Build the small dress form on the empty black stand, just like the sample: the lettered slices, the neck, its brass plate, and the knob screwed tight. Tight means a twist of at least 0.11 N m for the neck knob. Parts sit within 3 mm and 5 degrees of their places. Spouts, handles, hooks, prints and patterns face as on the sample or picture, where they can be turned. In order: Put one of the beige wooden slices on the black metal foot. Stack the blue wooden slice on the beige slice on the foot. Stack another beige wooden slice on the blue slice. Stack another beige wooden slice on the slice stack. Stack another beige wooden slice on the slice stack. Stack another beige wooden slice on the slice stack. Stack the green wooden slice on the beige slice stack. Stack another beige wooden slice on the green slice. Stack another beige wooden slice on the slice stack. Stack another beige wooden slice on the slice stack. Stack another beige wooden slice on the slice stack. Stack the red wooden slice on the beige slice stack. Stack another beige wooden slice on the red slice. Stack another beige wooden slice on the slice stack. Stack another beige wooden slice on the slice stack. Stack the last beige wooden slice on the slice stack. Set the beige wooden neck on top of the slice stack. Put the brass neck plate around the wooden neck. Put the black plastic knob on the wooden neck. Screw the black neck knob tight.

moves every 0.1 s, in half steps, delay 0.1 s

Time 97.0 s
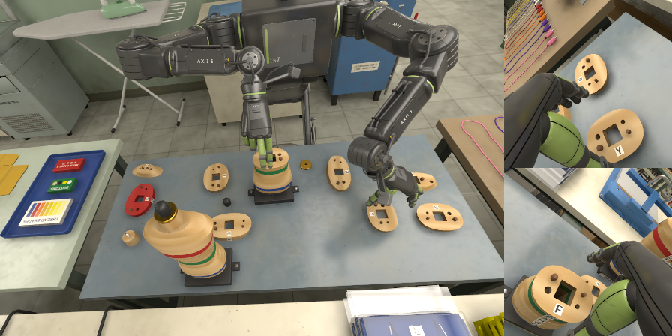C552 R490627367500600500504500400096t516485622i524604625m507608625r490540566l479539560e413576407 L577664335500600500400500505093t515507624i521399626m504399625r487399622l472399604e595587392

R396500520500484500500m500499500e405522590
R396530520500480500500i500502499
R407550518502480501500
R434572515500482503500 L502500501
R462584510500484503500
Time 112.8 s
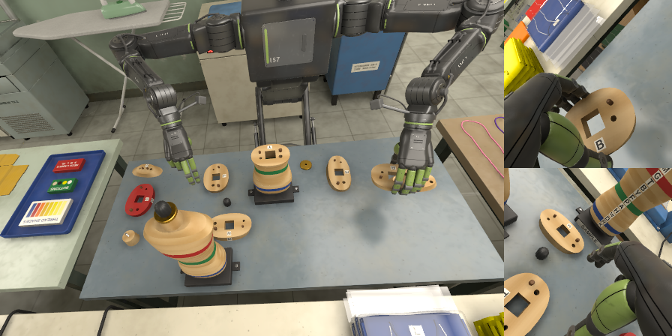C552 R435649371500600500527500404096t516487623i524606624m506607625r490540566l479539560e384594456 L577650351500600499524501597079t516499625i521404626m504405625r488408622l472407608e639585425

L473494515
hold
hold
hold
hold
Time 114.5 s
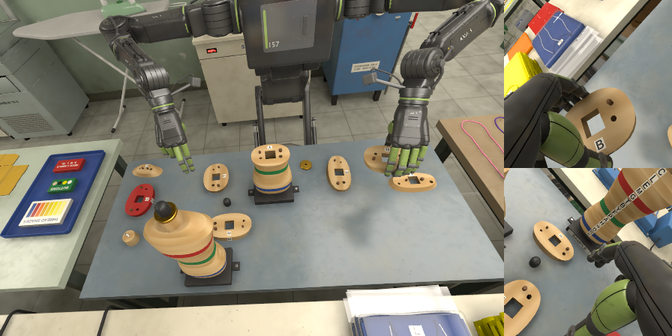C552 R435632371500600500527500404096t516487623i524606624m506607625r490540566l479539560e384579456 L574633353500600500525500597079t516499625i521404626m504405625r488408622l472407608e638568424

R500468503e501462498 L500468503e500464497
R500484503e501474498 L500484503e498478496
hold
hold
hold
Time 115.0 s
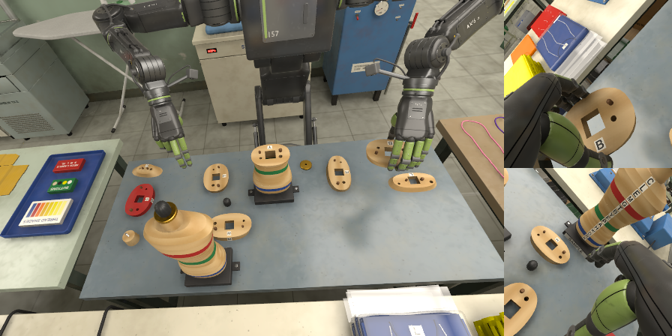C552 R435629371500600500527500404096t516487623i524606624m506607625r490540566l479539560e384573456 L574629353500600500525500597079t516499625i521404626m504405625r488408622l472407608e638563424

hold
L492478504
L478464507500498500500
L443464512498494499500
L410472518501490498500
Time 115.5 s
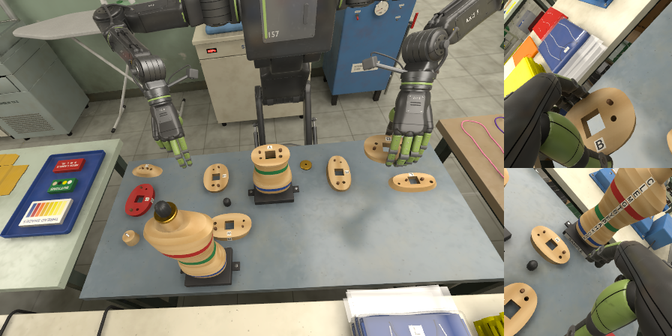C552 R436628371500600500527500404096t516487623i524606624m506607625r490540566l479539560e384573456 L568623354500600500522500597079t516499625i521404626m504405625r488408622l472407608e635561421

L390482521501488498500e431472428
L382490523500486500500e419474424
L382494523498486499500e404480424
L384494524500486500500e394486428
L385494525500486500500e385488437
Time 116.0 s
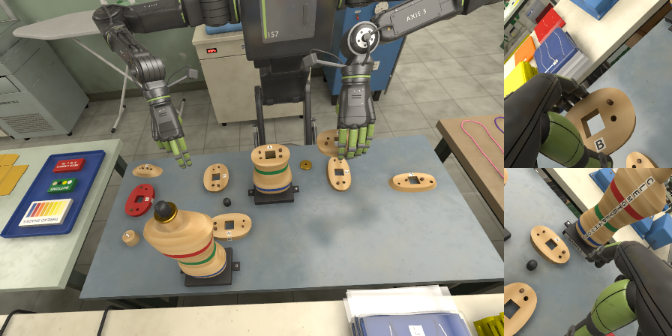C552 R435629371500600500527500404096t516487623i524606624m506607625r490540566l479539560e384573456 L536621359501600500510500599079t516499625i521404626m504405625r488408622l472407608e611555401

L386496523499486502500t499466497r500507500e380490448
L389496523499488502500
L396494523500490500500
L419496519500492500500
L446496514
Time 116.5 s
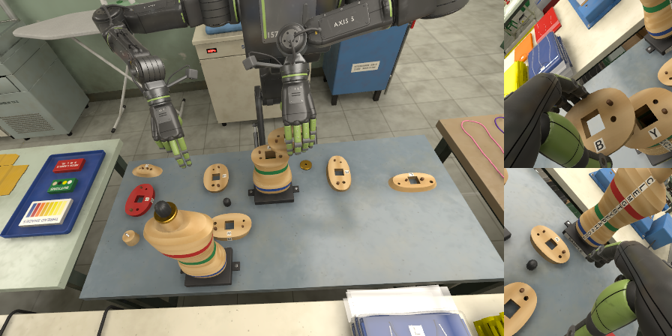C552 R435629371500600500527500404096t516487623i524606624m506607625r490540566l479539560e384573456 L507620364501600500499500600079t515499625i521405626m504405625r487408621l472407608e582554391

L477496506
hold
L503498502
hold
L500498503
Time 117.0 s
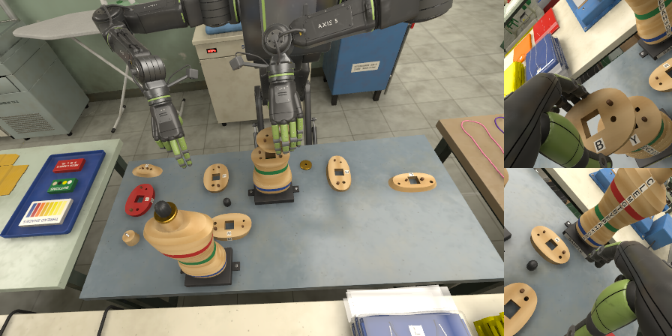C552 R436629371500600500527500404096t516487623i524606624m506607625r490540566l479539560e384573456 L504620365500600500499500600079t515499625i521405626m504405625r487408621l472407608e578554390

L493504503499498502500
L484512501
L478524500498498503500
L476530500498498506500t501465498i499521501m500510499e473514496
L483528503e478514497
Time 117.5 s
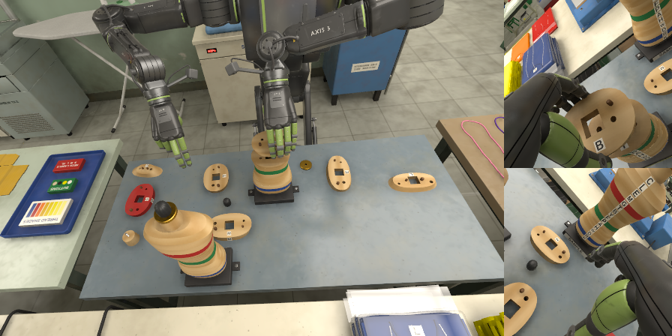C552 R435629371500600500527500404096t516487623i524606624m506607625r490540566l479539560e384573456 L499625365498600499497501600079t515499625i521405626m504405625r487408621l472407608e573557389

L493522503
L499518502
L502514501
L502512504
L502512504
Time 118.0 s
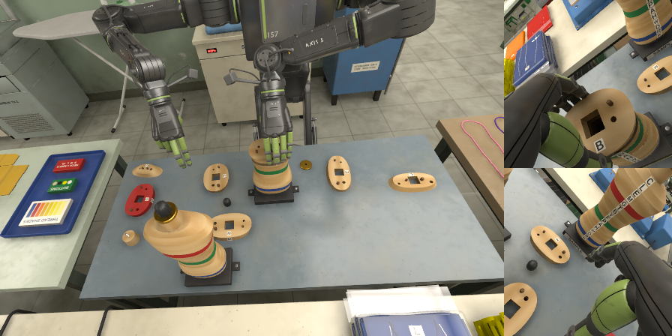C552 R435629371500600500527500404096t516487623i524606624m506607625r490540566l479539560e384573456 L497631365497600499497501600079t515500625i521405626m504406625r487408621l472407608e572561389

L502514504
L502518504
L502522504
L502522504
L502518504
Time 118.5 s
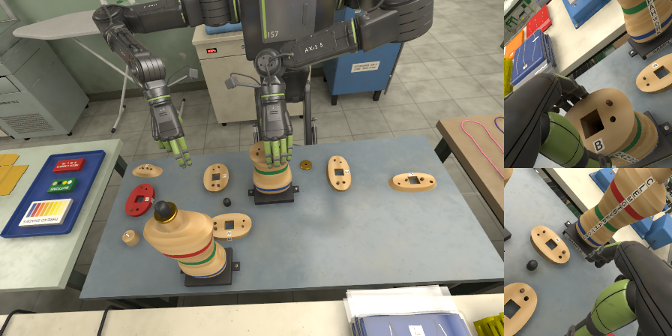C552 R435628372500600500527500404096t516487623i524606624m506607625r490540566l479539560e384573456 L497633365497600498497502600079t514499625i521405626m504406625r487408621l472407608e571562389

hold
hold
Lt503466498r501506501
L502508504t503474500i499515501m500507500r501505500l501501501
L500502503t501491501i500505501m500502500r500501500l500500501
L500496503500500500500t500501500i500499500m500499500r500499500l500499500
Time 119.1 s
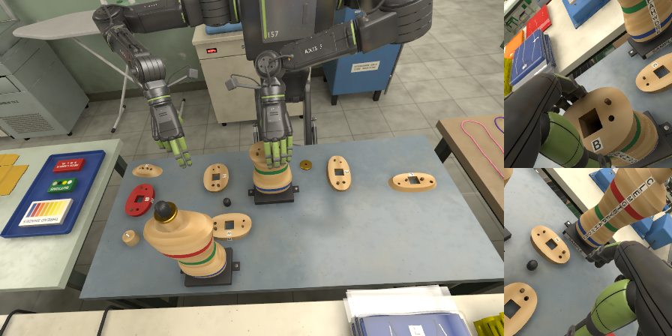C552 R435629371500600500527500404096t516487623i524606624m506607625r490540566l479539560e384573456 L497634365497600498497501600079t514499625i521405626m504406625r487409621l472407608e571563388

L500496503t500503500i500497500m500497500r500497500l500497499
L500496503t500504500i500498501m500495500r500495500l500494498
Lt501508499i500492499m500491500r500488500l500489495
Lt501507499l500492496
Lm500496500
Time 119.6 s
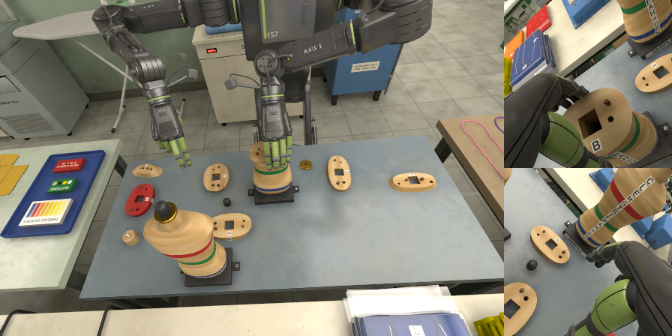C552 R435629371500600500527500404096t516487623i524606624m506607625r490540566l479539560e384573456 L497634365497600498497502600096t514508624i521396625m503397625r487397622l473399604e571563388

R503498502500502500500 L503494502i500501500
R507508505500510500500 L503474502i500501500
R509520509499520502500 L508450503e508466506
R512530514499532502500 L532432503501502498500i500497499
R516536516499544502500 L561428503501504498500
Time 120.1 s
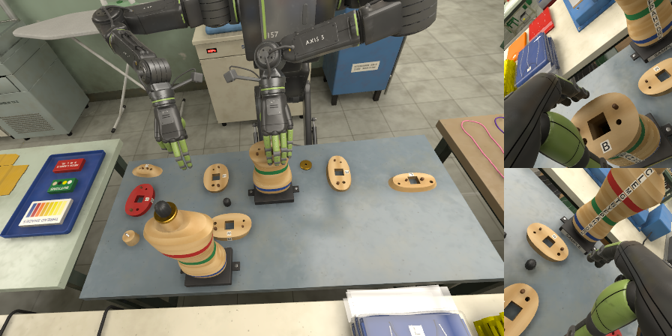C552 R436633373500600500513501401096t516487623i524606624m506607625r490540566l479539560e384574454 L500624365498600498498502600096t515510624i521400626m503396625r487395622l472397603e575556390

R517534514497552500500 L593466506500508500500
R516534511497554500500 L616510508500512500500e613500523
R515532510497554500500 L622538510501512498500e616516530
R514530512497554500500 L620548513500514497500e615524538
R512530514498556499500 L615554517500514497500e611532548
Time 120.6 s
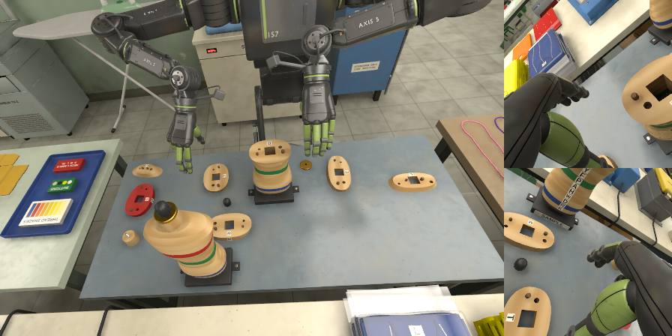C552 R440643376499600500464499407096t516487623i524606624m506607625r490540566l479539560e387576441 L529627367498600498508502600096t515510624i521399626m503396625r487395622l472397603e605557397

R512528514500556500500e530510429 L613556516501514498500e611534561
R512528511500554500500e536512428 L613556516501514498500e606536572
R513528509499554502500e537518433 L616556515501514498500e598534583
R512530514500556500500e539526437 L613556516501514498500e592532588
R514530515500554500500e539530447 L607552514501510498500e572530589
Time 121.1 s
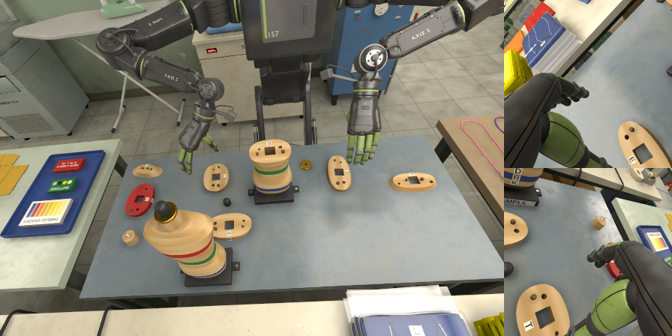C552 R443652379500600500422500438096t516487623i524606624m506607625r490540566l479539560e396580423 L560642371500600499522501598096t515510624i521399626m503396625r487395622l472397603e634566418

R512532514500554500500e539530451 L584540512501506498500e551524570
R512536514498554499500e540532457 L558526508500504500500e533518550
R512538514497552500500 L528512505e515512527
R512538514500548500500 L508504503
R509532511500538500500
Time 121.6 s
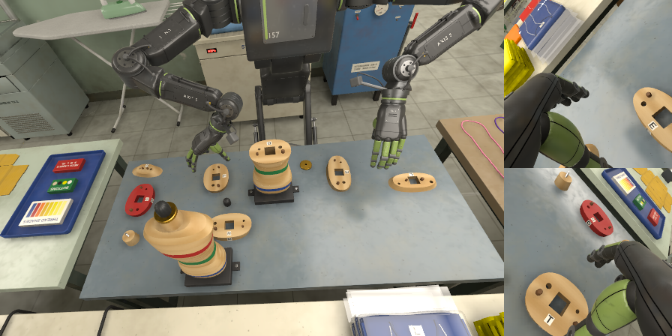C552 R447662382499600500402499482096t516487623i524606624m506607625r490540566l479539560e406590412 L574650373500600500525500597096t515510624i521399626m503396625r487395622l472397603e642571430

R508524510500526500500
R504514508500512500500
hold
hold
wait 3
L497498500
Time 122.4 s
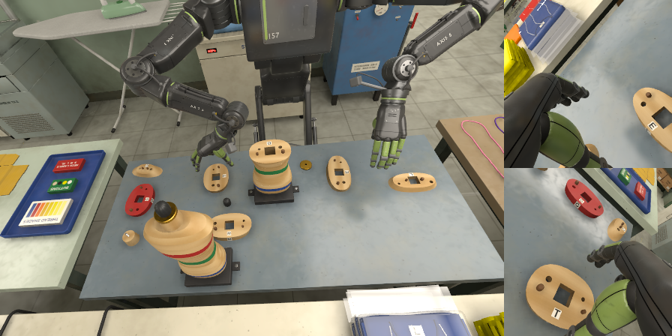C552 R448666383499600500400499494096t516487623i524606624m506607625r490540566l479539560e408593411 L573649373500600500525500597096t515510624i521399626m503396625r487395622l472397603e642570430

hold
hold
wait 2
Ri499500500m499500500r500500503l501499501
Ri498500500r499501525l502497513
Ri498500500m498500500r497526550l499509537
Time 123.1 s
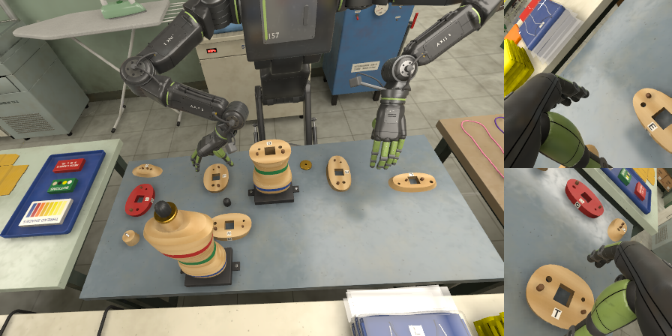C552 R448666383499600500400499494096t516487623i523606624m506607625r490539574l480537564e408593411 L573649373500600500525500597096t515510624i521399626m503396625r487395622l472397603e642570429

Rr497553550l493540546
Rr498563527l492567526
Rr500535507l494550506
Rr501517498l499527493
Rr500507498l500508496
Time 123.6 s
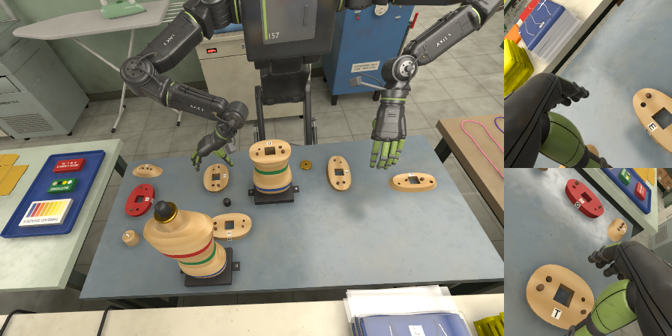C552 R448666383499600500400499494096t516487623i521606624m504607625r487600624l472599605e408593411 L573649373500600500525500597096t515510624i521399626m503396625r487395622l472397603e642570429

R498508499r500506498
R496524492l500503498
R497540491
R497550493500498500500
R498548499
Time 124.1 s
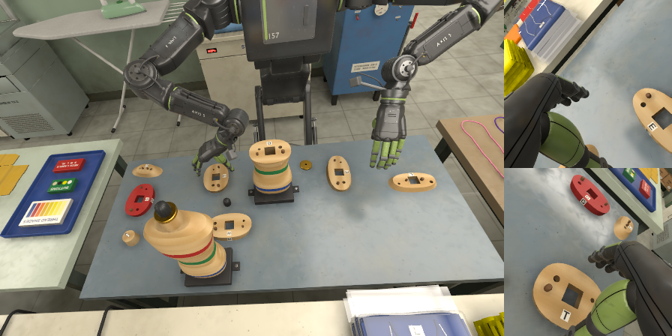C552 R447672381499600500400499494096t516487623i521606624m504607625r487607621l473602604e409596411 L573649373500600500525500597096t515510624i521399626m503396625r487395622l472397603e642570429

R499540502
R499526502
R499510502
hold
hold
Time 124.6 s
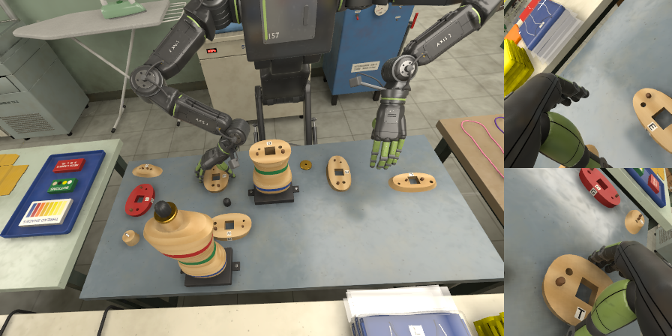C552 R447680381499600500400499493096t516487623i521606624m504607625r487607621l473602604e411600411 L573649373500600500525500597096t515510624i521399626m503396625r487395622l472397603e642570429

Rt499512501i500484501m500488500r500488500l500491504
hold
Rt500513501i500496501m500488500r500488500l500495503
Rt501508502i499497501m500501500r500496500l499502499
Rt501521503i499488502m500498501r500497500
Rt500536501i499479501m500493500r500495501
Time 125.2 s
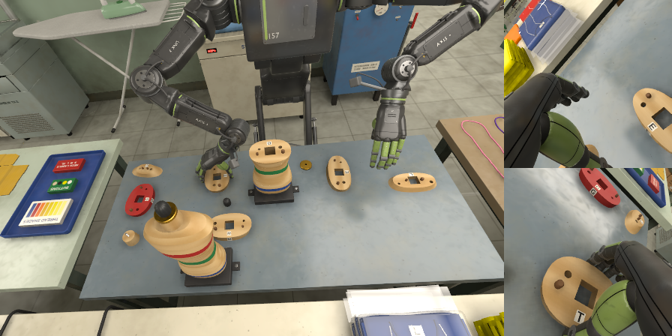C552 R447680381499600500400499493087t516495624i521597625m504598625r487595621l473593608e411600411 L573649373500600500525500597096t515510624i521399626m503396625r487395622l472397603e642570429

R500486503t500540499i499478501m500491500
R499466502i499477501m500490500r501494501e495480497
R500438500e487466498
R500410500500496500500r501495500e482458502
R500392500500486500500e477448506 L500498503
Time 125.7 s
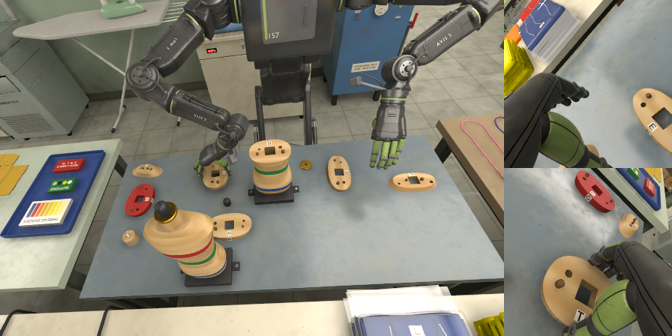C552 R447670381500600500400500493085t515497625i521597625m504597626r487596622l472594607e409594411 L573649373500600500525500597096t515510624i521399626m503396625r487395622l472397603e642570429

R500388500500474500500e473444511
R499390502500462500500e470442518
R499396502500456500500e468442524
R500400500500452500500e473428525
R500406500503450500500e470434535
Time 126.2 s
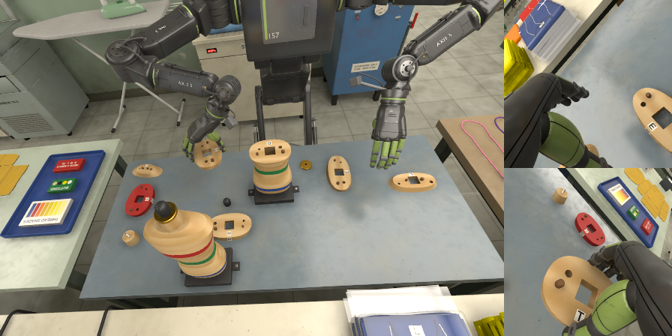C552 R447641381499600499408499462085t515497625i521597625m504597626r487596621l472594607e400577417 L573649373500600500525500597096t515510624i521399626m503396625r487395622l472397603e642570430

R506410499503450500500e474450538
R514412498500450500500e475462536
R527420492500450500500e488468521
R546436486500448500500t499538499r501494501e500472503
R564454479500448500500e514476483
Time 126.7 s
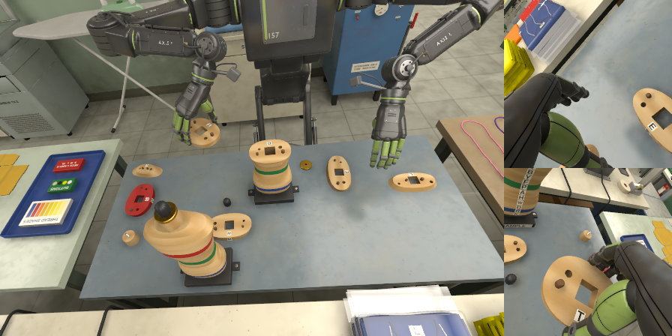C552 R451618380500600500436499423085t515497625i521597625m504597626r487596621l472594607e396566423 L573649373500600500525500597096t515510624i521399626m503396625r487395622l472397603e642570429

R576470475500450500500
R584486473501450498500
R590498472501450498500
R593502472500454500500
R594504473498458499500
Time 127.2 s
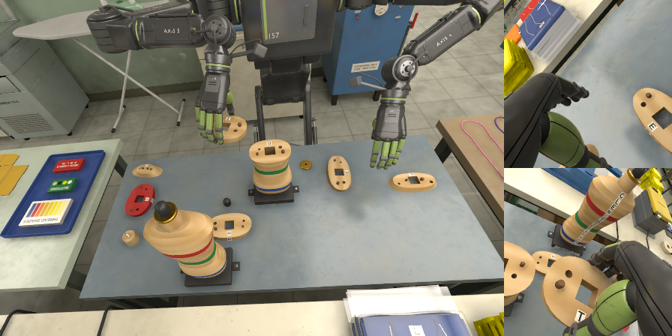C552 R474614372499600500479500402085t514497625i521597625m504597626r487596622l472594607e405563412 L573649373500600500525500597096t515510624i521399626m503396625r487395622l472397603e642570430

R583504475498466499500
R561504482498478499500
R538502490500488497500
hold
R499498502500500500500
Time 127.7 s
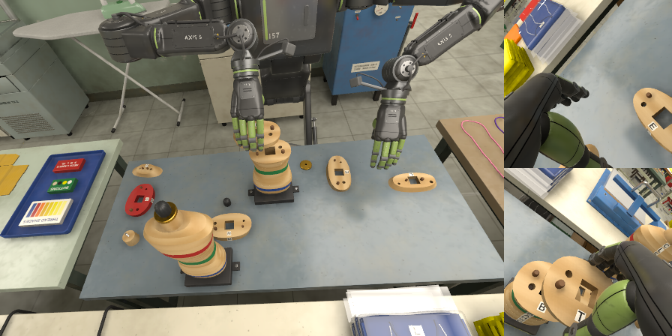C552 R491615367500600500502500400085t514497625i521597625m504597626r487596622l472594607e414564404 L573649373500600500525500597096t515510624i521399626m503396625r487395622l472397603e642570430

Rt501537499i500477501r501495500
R499498502
R504502501
R512508501
R522518500499500502500r500494501
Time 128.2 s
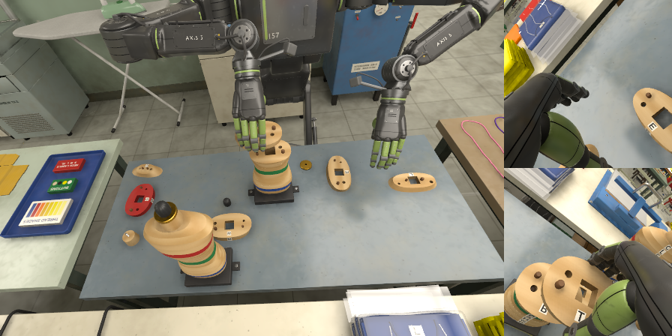C552 R492615366500600500502500400085t514497625i522597625m504597626r488596621l472594607e415565403 L573649373500600500525500597096t515510624i521399626m503396625r487395622l472397603e642570430

R530528499
R527532499497502500500
R514528500
R504522501
R500516503
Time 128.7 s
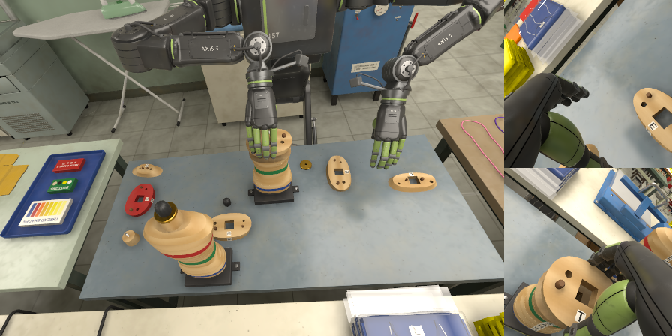C552 R497622366499600499501499400085t514497625i522597625m504597626r487596622l472594607e421568399 L573649373500600500525500597096t515510624i521399626m503396625r487395622l472397603e642570430

R498512503
R498512503
R498514503
R498514503t502537499i499477501
R497520505
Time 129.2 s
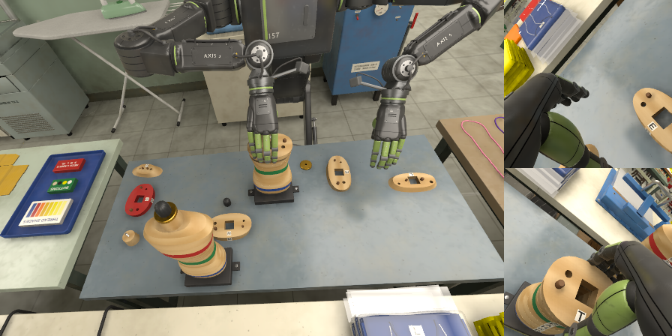C552 R498626366499600498501498400085t514497625i522597625m504597626r487596622l472594607e421571398 L573649373500600500525500597096t515510624i521399626m503396625r487395622l472397603e642570430

R497524505e503508500
R498520503e501502498
hold
hold
hold
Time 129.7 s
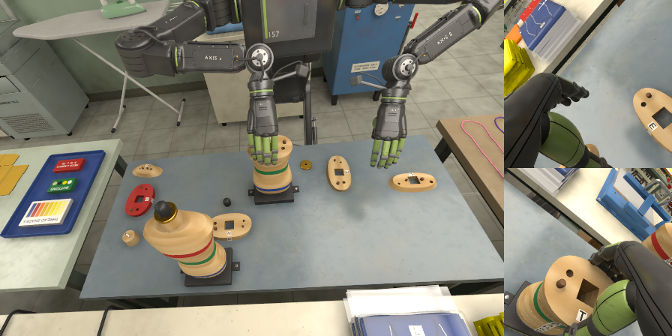C552 R498628365499600498501498400084t514498625i521596625m504597626r487596622l472594607e421571398 L573649373500600500525500597096t515510624i521399626m503396625r487395622l472397603e642570429

hold
R499504504t501519501i499488501m500495500r500497500
R500496503500500500500t500499500i500499500m500499500r500499500
R500496503t500498500i500502500m500502500r500502500l500502499
Rt500497500i500502501m500504500r500504500l500503499
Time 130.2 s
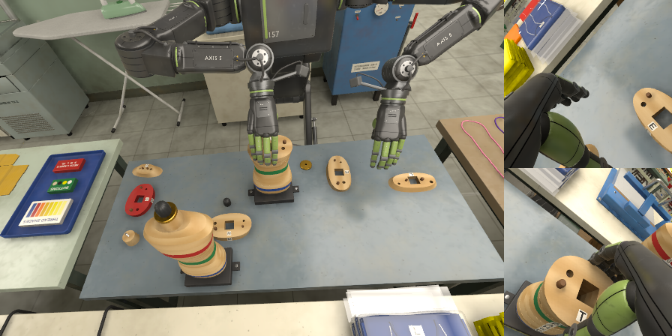C552 R498628365499600498501498400087t514495624i521597625m504597626r487596622l472594607e422571398 L573649373500600500525500597096t515510624i521399626m503396625r487395622l472397603e642570429

R499496504t500494499i500508499m500509500r500510500l500509496
Rt501493499i500507499r501509500l500511494
Rt501496499m500504500l500507496
R497494500i500501500
R497474500l499501499
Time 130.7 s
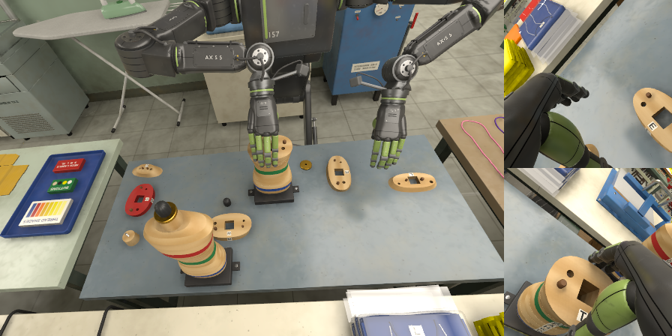C552 R498628366499600498501498400096t515488623i521606624m504606626r487607622l472604602e422571398 L573649373500600500525500597096t515510624i521399626m503396625r487395622l472397603e642570429

R494452501
R467436502500506500500
R433432502500512500500
R401452502500520500500e435478555
R384478502500528500500e428492565
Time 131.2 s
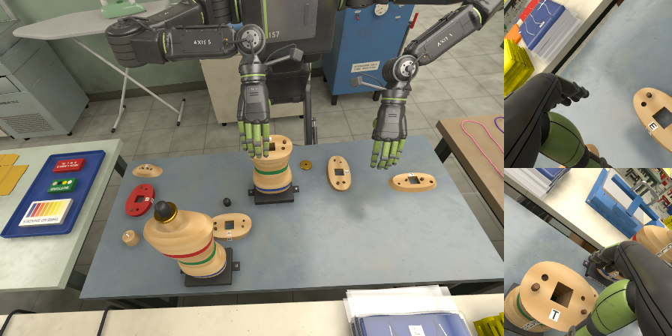C552 R488614365499600497495497400096t515488623i521606624m504606626r488607622l472602604e411564406 L574649373500600500525500597096t515510624i521399626m503396625r487395622l472397603e642570430

R378494500500536500500e433506565
R380498501500540500500e441510564
R382500501500542500500e449510562
R385498500500544500500e456510560
R388500500500546500500e466510552
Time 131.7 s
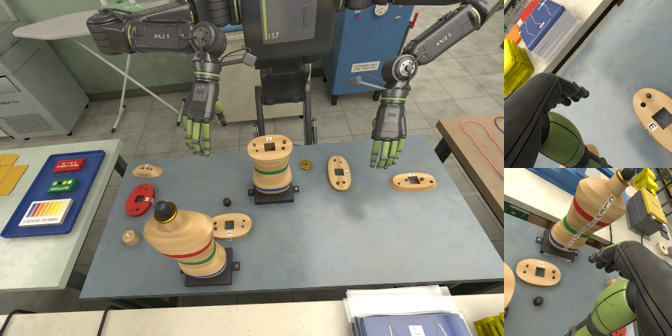C552 R456613365499600498460498408096t515488623i521606624m504606626r488607622l472602604e395566424 L573649373500600500525500597096t515510624i521399626m503396625r487395622l472397603e642570430

R391506502500548500500e472510547
R394516502500548500500
R397526501500548500500
R403542503502548501500
R408554502500548503500
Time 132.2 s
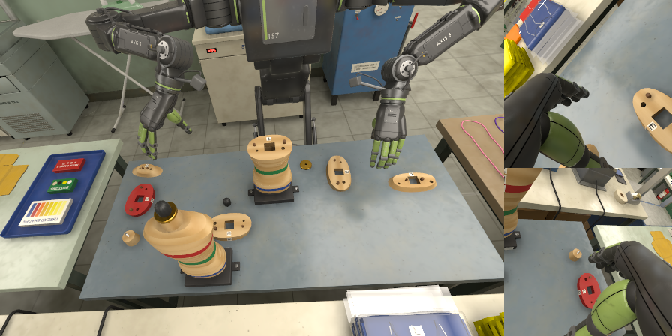C552 R427618365500600499424499435096t515488623i521606624m504606626r488607622l472602604e389571435 L573649373500600500525500597096t515510624i521399626m503396625r487395622l472397603e642571430

R416566502499546502500
R423574502500546500500
R426578502500546500500e502516494
R426582502499544502500e505516489
R426582502499542502500e507516483
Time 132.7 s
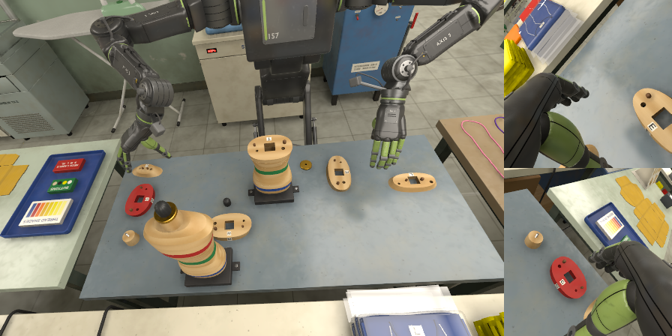C552 R404638365500600500403500475096t515488623i521606624m504606626r488607622l472602604e389576435 L573649373500600500525500597096t515510624i521399626m503396625r487395622l472397603e642570430

R424584503502538501500
R424582503500534500500
R427578503499530502500
R442562503499522502500
R462542503499514502500
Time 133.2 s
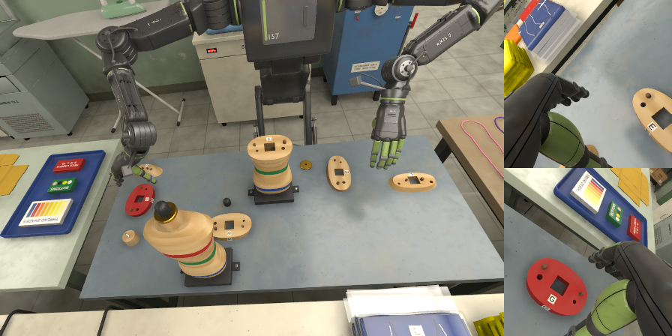C552 R383661365500600501400500508096t515488623i521606624m504606626r488607622l472602604e392582430 L573649373500600500525500597096t515510624i521399626m503396625r487395622l472397603e642571430

R481518503
R496504502
hold
R502496501
hold
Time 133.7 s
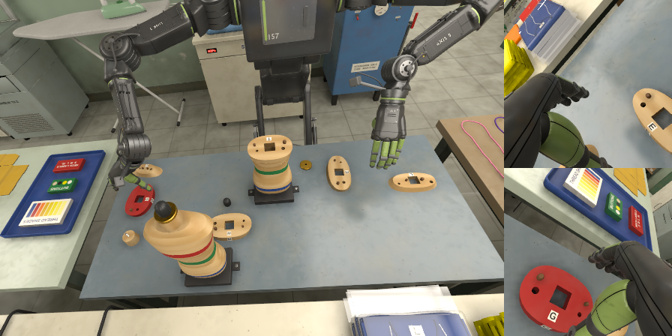C552 R379665365499600500401499512096t515488623i521606624m504606626r488607622l472602604e392584430 L573649373500600500525500597096t515510624i521399626m503396625r487395622l472397603e642571430

hold
R502496501
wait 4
R502496501
hold
Rt500503501i500497501m500497500r500497500l500501500
hold
hold
hold
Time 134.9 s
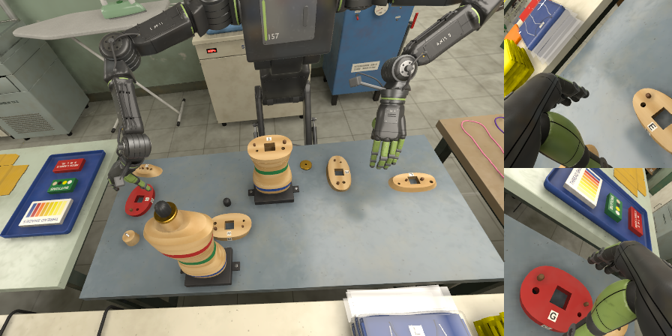C552 R380665365499600500401500512096t515491624i521603625m504603626r488604622l472602603e392584430 L573649373500600500525500597096t515510624i521399626m503396625r487395622l472397603e642571430

hold
R502516494t500497499i500502499m500503500r500503500l500502499
R502534487
R504548488
R502552494500498500500i500501500
R501546498
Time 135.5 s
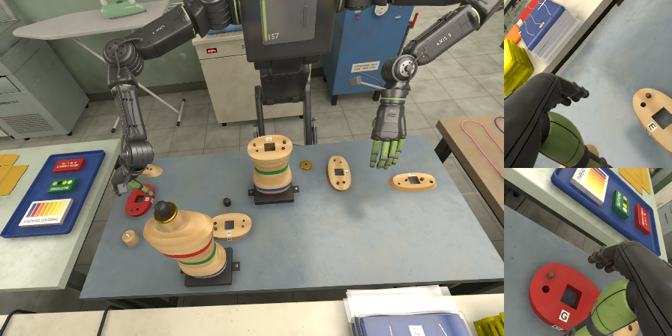C552 R380673362500600500401500512096t515488623i521605624m504606626r488607622l472604602e396588425 L573649373500600500525500597096t515510624i521399626m503396625r487395622l472397603e642571430

R502534501
R502518504e509504491
hold
hold
hold
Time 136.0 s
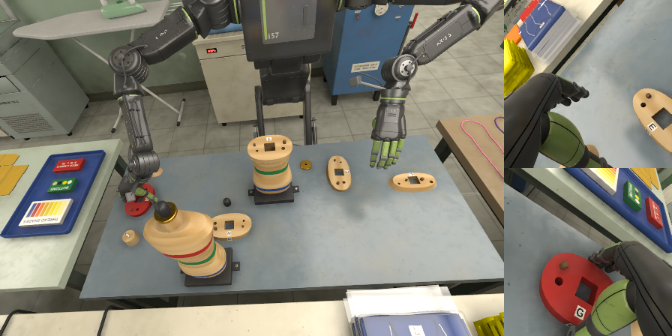C552 R380680362500600500401500511096t515488623i521606624m504606626r488607622l472604602e398590423 L573649373500600500525500597096t515510624i521399626m503396625r487395622l472397603e642570430

Rt500510501i500495501m500494499r500494500l500496502
Rt500515501i500488501m500488499r500488500l500491505
Rt500508501i500487501m500488500r500489500l500493504
Rt500501500i500501500m500499500r500491500l500494503
Rt500516502i500496502m500498501r500497500l500498501
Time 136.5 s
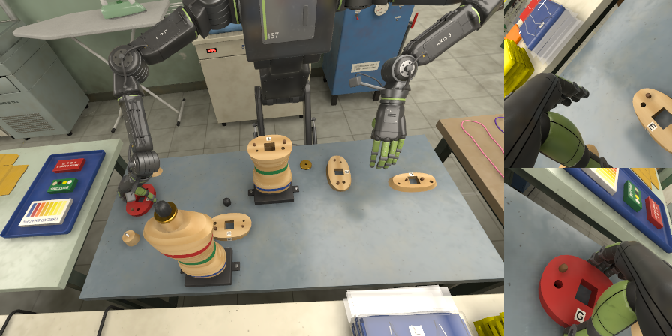C552 R380680362500600500401500511087t515495624i521597625m504597625r488595622l472596606e398590423 L573649373500600500525500597096t515510624i521399626m503396625r487395622l472397603e642570430

Rt501533500i499489502m500496500r500498500
R500492500t501542497i499480502m500490500r500496500
R500474500i499479502
R502450501t500538497m501488500r501493501
R502418501500498500500
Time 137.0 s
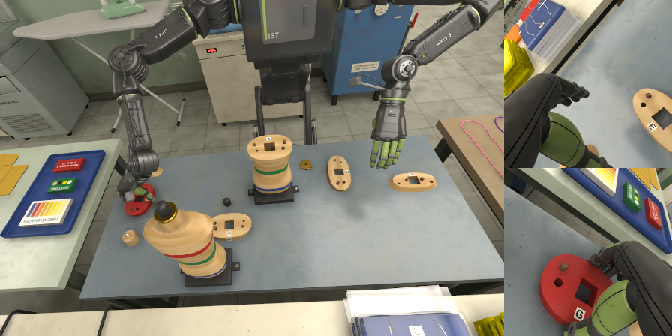C552 R380677362500600500401500511084t516500625i521599626m503599625r487597621l472595607e396588425 L573649373500600500525500597096t515510624i521399626m503396625r487395622l472397603e642570430

R499390502500494500500
R500376503500484500500r501494500
R502376501500476500500
R504378501501470498500e476460544
R509380501501466498500e480466542
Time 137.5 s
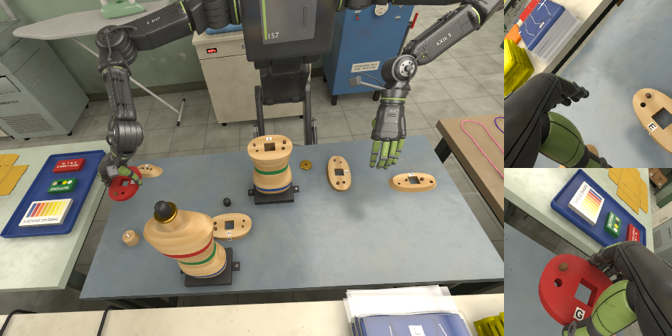C552 R380647362499600500400499497084t516499625i521598626m504599625r488596621l472595607e389577437 L573649373500600500525500597096t515510624i521399626m503396625r487395622l472397603e642570430

R529386501500462500500e488476535
R552398502500460500500t499538496r501493501e492482526
R578424503501460498500e496484517
R597450504501458498500
R608470502500456500500
